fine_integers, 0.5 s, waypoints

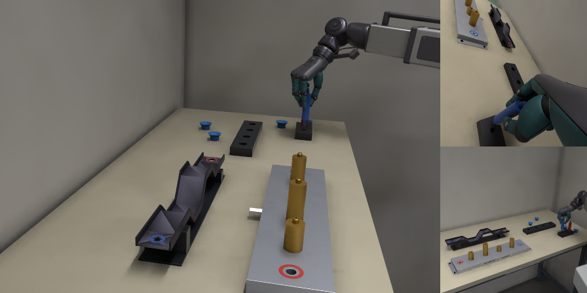R 652 89 932, 1 0 -100, 39 92 0, 13, tips 15 31 122, 24 61 122, 7 58 123, -9 29 69, -16 30 59. Base. Camera 122 1294 1214, 54 -78 -32, -81 -58 4
65198,8878,93246,6293,30684,-43,1284,1542,3126,12161,2364,6066,12242,654,5755,12258,-852,2878,6926,-1648,3031,5942,0,0,0

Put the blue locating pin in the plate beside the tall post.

60473,19861,93858,7603,30393,98,0,1642,5126,11361,2164,5166,11942,554,4655,11758,-848,2850,6423,-1653,3068,5757,0,-1,-1
